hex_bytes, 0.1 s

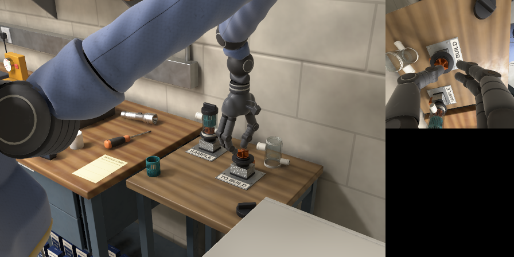R 130 605 1156, 0 100 1, -85 1 -53, 25, tips 0 -24 177, 15 24 178, -15 23 178. Camera 726, -1 43 90, 100 2 0

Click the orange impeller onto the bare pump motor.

7FB80482C800800800D3A800800800800800800800800800
